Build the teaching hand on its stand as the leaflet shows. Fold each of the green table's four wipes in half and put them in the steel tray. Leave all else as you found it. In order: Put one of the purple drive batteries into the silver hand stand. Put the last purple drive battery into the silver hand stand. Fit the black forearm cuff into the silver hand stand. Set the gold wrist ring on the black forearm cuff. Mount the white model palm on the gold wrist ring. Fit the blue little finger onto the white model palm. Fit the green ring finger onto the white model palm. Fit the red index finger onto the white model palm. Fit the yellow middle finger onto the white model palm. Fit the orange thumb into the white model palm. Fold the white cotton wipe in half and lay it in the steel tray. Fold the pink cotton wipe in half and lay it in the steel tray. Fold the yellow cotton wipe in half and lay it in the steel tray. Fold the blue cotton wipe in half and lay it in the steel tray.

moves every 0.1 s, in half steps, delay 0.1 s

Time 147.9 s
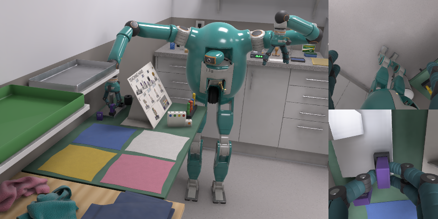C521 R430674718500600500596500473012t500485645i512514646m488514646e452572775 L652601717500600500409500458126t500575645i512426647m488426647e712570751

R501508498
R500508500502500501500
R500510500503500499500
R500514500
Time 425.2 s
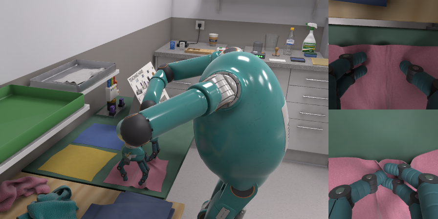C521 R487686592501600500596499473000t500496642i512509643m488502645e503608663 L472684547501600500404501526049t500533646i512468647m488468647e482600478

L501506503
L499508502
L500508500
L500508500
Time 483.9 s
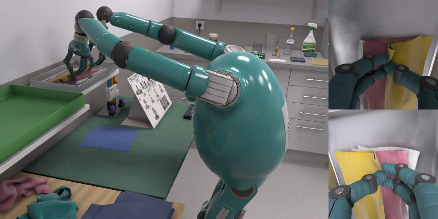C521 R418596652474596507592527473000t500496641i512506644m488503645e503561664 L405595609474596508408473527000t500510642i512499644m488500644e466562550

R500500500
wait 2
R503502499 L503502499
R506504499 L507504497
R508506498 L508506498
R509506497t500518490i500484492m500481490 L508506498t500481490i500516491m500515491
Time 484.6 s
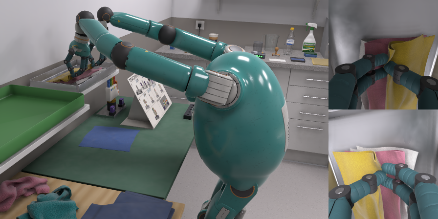C521 R419597651474596507592527473000t500496641i512506644m488503645e503562666 L407596608474596508408472527000t500510642i512499644m488500644e466562548

Rt500510495i500491496m500490494 L506504499t500487495i500508496m500507496
R503502499t500497501i500502500m500503499 Lt500498501i500495501m500494501
Rt500490504i500508502m500511501 Lt500505503i500487502m500487502
Rt500488504i500508502m500511501 Lt500506503i500487502m500487502
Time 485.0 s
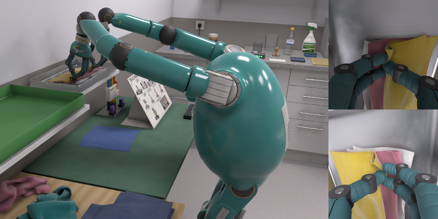C521 R420598651474596507592527473000t500493643i512508645m488507646e504562668 L407596608474596508408473527000t500510643i512494645m488494645e466563547

Rt500490504m500509501
Rt500496501m500504500 Li500496501m500496501
Rt500499500i500501500m500501500
Rt500498500i500504500m500503500 Lt500504500i500497500m500497500
R500498500
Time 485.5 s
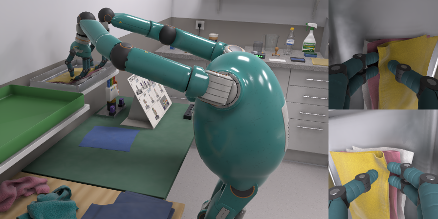C521 R420598651474596507592527473014t500484646i512514647m488515646e504562668 L407596608474596508408473527013t500515646i512485647m488485647e466563547

Rt500498500 L500498500
Ri500501500 Lt500501500
R500498500t500496500i500503500m500503500 Lt500503500i500496500m500496500
R500496500 L500498500i500497500
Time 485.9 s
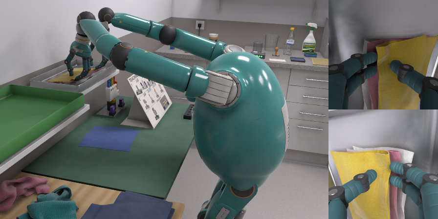C521 R420597651474596507592527473019t500482646i512518647m488518647e504562668 L407596608474596508408473527019t500519646i512483647m488483647e466563547

R500492500t500495500i500505500m500505500 L501494498t500505500i500495500m500495500
R501490498501500503500 L503488499501500503500
R503484499t500496500i500505500m500505500 L503482499t500505500i500495500m500495500
R504476501502500504500t500497500 L503476499502500504500
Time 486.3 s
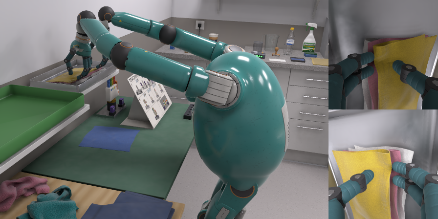C521 R420595651473596508592528473029t500476646i512522647m488522647e504561668 L408594608473596508408471527029t500524646i512478647m488478647e466561547

R506468499503500507500t500495500i500505500m500505500 L506468499503500507500t500505500i500495500m500495500
R507460497502500511500 L508460498502500511500
R512452496503500514500t500495500i500504500m500504500 L512452496503500514500t500505500i500495500m500495500
R520446494505500515500t500495500i500505500m500505500 L520446494505500515500t500505500i500495500m500495500
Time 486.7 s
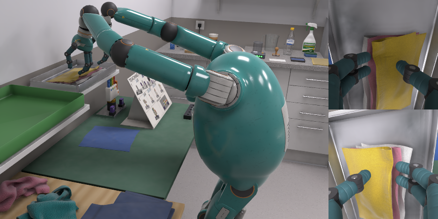C521 R421588651467594509590534474039t500471646i512527647m488527647e507557672 L409587608467594510410465526039t500529646i512473647m488473647e466557543

R526446493504500512500 L526446493504500512500
R524452492503500509500 L524454492503500509500
R518468495501500506500 L516470494501500506500
R508486498501500503500 L507486497501500503500
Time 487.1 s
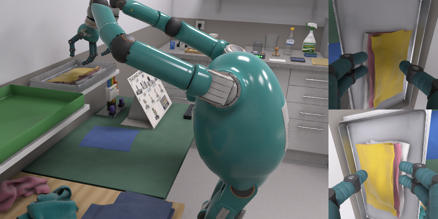C521 R426577649459590512587543475047t500467646i512531647m488531647e511553676 L414576606458590512413457525048t500533646i512469647m488468647e467553537

L502494501
hold
hold
R518500495 L517502497
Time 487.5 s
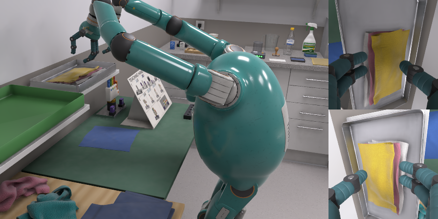C521 R427576649458590512586544475047t500467646i512532647m488532647e511553676 L414575606458590512414456525048t500533646i512468647m488468647e467553537

R537502491 L536504493
R558506485498500499500 L558506488
R574512482 L576510486499498497500
R585518479499500497500 L585518487499498494500
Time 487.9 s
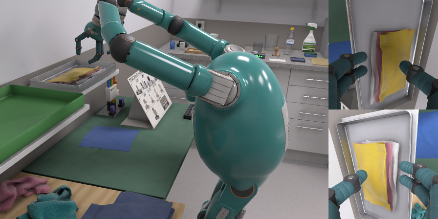C521 R436577647458590512586543475048t500467646i512532647m488532647e515553684 L424575605458590513414456525048t500533646i512468647m488468647e467553530

R588526479 L590526487
R578532484498500496500 L580532491498500496500
R564536490497500493500 L568536495499500494500
R550546497498498492500 L557544501498500492500
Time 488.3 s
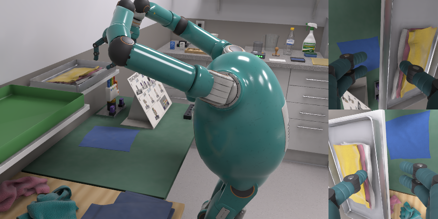C521 R454582643459591511587542475048t500467646i512532647m488532647e521556693 L442581602460591511413458525048t500533646i512468647m488468647e467555525

R538554501497498491500 L547554505497498491500
R531570504498498489500 L542570509496498488500
R528580504498498489500 L539582514498498489500
R525592502498498489500 L535594516498498489500e488536514
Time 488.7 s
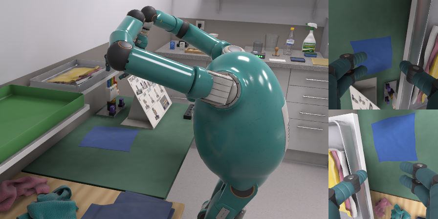C521 R463596643466593510590536475048t500467646i512532647m488532647e523563698 L452595603466594509410465524048t500533646i512468647m488468647e465561526

R522600503498498489500 L532598516498498489500
R517602504497498491500 L525600516498498489500
R512598503497498491500 L517600518498498489500
R507594504498496489500 L510594518497498491500
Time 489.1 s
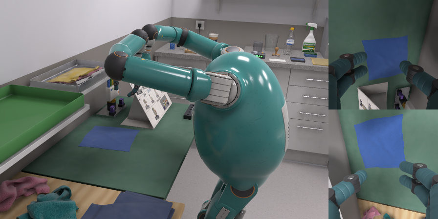C521 R468617644473596507593528476048t500467646i512532647m488532647e523574702 L459617607473596507407472523048t500533646i512468647m488468647e462571530

R499590504498496489500e499540504 L502588518498498492500
R495588508497498491500 L497586519499498490500
R490586512498498492500 L493586522499498490500
R486586517498496492500 L492588523498496492500
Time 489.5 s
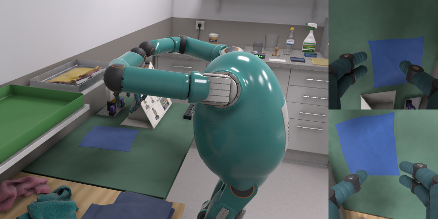C521 R468637645480598505595520477048t500467646i512532647m488532647e523583703 L459636611480598505405480522048t500533646i512468647m488468647e461582535

R482582520498496492500 L491584525498496492500
R482582520498496492500 L489580524498498492500
R481578518498496492500 L487578523498498492500
R482572517498496492500 L489572521498496492500
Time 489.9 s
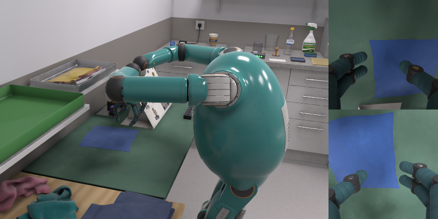C521 R464655649487599503597514480048t500467646i512532647m488532647e523593702 L457655617487599502403486520048t500533646i512468647m488468647e462593541

R482566517498498492500 L488566518500496493500
R483562515498498492500 L487562516500498493500
R484560513498496492500 L486560515498498492500
R481556511500496493500 L482556512498498492500
